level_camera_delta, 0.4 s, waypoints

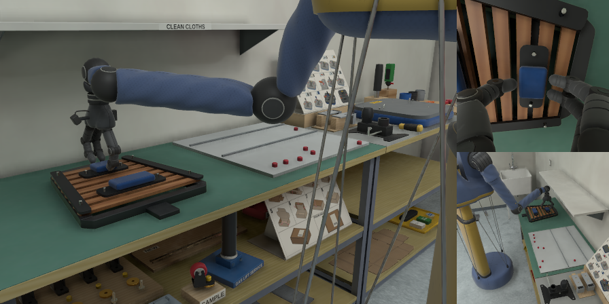R -364 382 1182, -2 100 1, -68 -1 74, 57, tips 0 -41 167, 15 38 165, -15 38 165. Base. Camera 1199, 0 28 96, 100 0 0

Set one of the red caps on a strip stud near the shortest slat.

R499497500500500499499t500501498i500501501m500500501 B500500500
